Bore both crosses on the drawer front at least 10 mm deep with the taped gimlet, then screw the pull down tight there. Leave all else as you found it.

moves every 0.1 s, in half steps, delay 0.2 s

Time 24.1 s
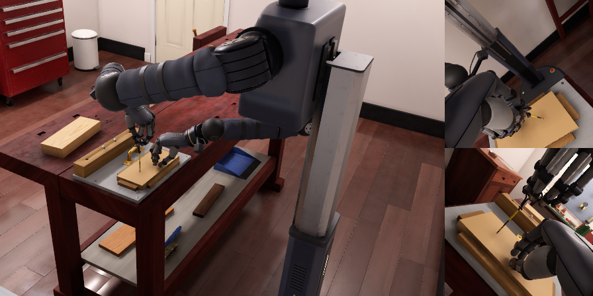C530 R461702571462592505408462512001t516539624i521556626m504555625r488556622l472558609e580661584 L447678561500600500417500555000t512457624i521452625m504447625r487452622l473451609e443611504

hold
L498498501
hold
Lt502492498i499504499m500503499
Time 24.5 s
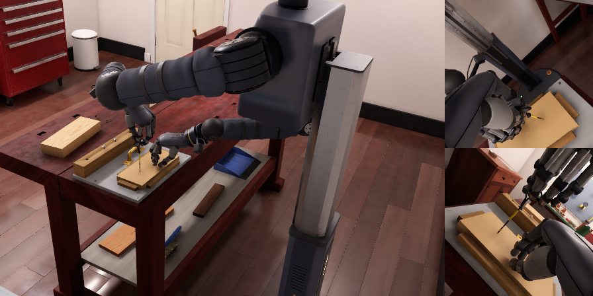C530 R461702571462592505408462512002t515539624i521556626m504555625r488556622l472558609e580662584 L447677560500600500418500558000t512457624i521452625m504447625r487452622l473451609e443611505

Lt500499500i500501500m500501500
Lt500501500i500498501m500499500r500499500l500498500
Lt500502500i500497501m500497500r500497500l500497500
Lt500503500i500496501m500496500r500495500l500496500
Lm500496500l500496500
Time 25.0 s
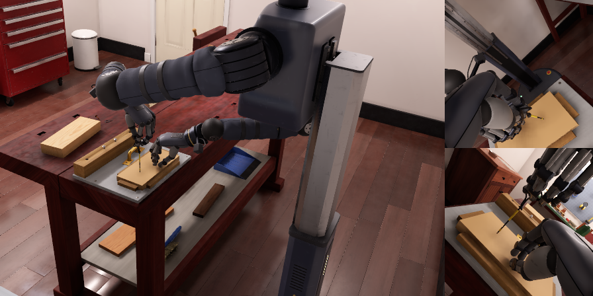C530 R461702571462592505408462512002t515539624i521556626m504555625r488556622l472558609e580661584 L446677561500600500418500558000t512459624i522451625m504446626r487452622l473451609e443611505

Lt501501500i500497501m500499500r500497500l500496500
Lt502501500i500491502m500501500r500495500l500494500
hold
Lt502501500i500493501
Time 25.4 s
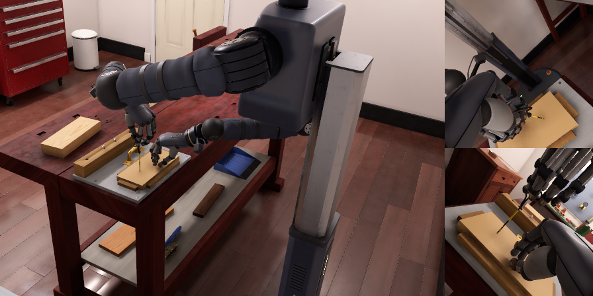C530 R461702571462592505408462512002t515539624i521556626m504555625r488556622l472558609e580661584 L446677561500600500418500558001t512461624i521449626m504442626r487447622l473446609e443611505

Li500498499r501499500
Rt501488503 Lt501501500i500498499
Li500498499
Li500496499
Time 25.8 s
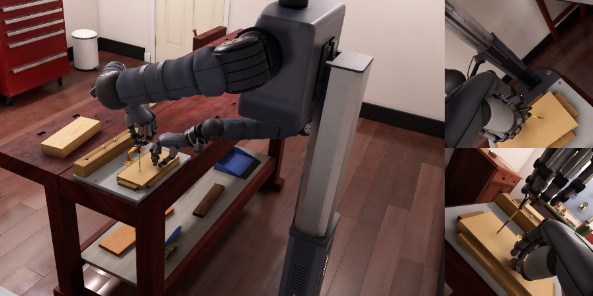C530 R461702571462592505408462512002t515539624i521556626m504555625r488556622l472558609e580661584 L446677561500600500418500558003t514462624i521445627m504444626r487443622l473441609e443611505

Lt501500500
hold
Lt501506500i500493500m500494500r500495500l500494500
Rt500488502 Lt500513500i500487500m500487500r500488500l500488500
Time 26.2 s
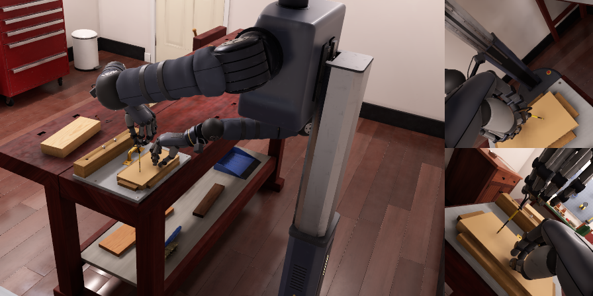C530 R461702571462592505408462512002t515539625i521556626m504555625r488556622l472558609e580661584 L447677561500600500418500558003t514463624i521445626m504444626r488443622l473441609e443611505

Lr500491500l499489500
Lm500493500r500493500l500493500
hold
hold
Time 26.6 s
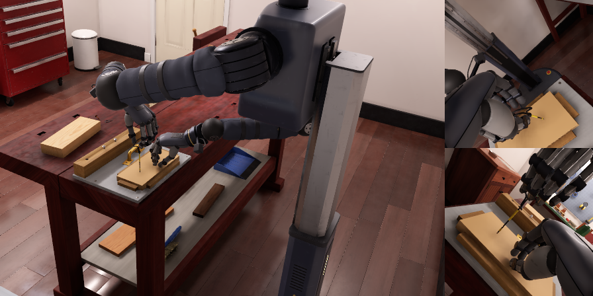C530 R461702571462592505408462512002t515539624i521556626m504555625r488556622l472558609e580661584 L446677561500600500418500558025t515473624i521433625m504433625r488433622l472431609e443611505

L500496502
Rt501488502 L500484502
L498472500
L498466500
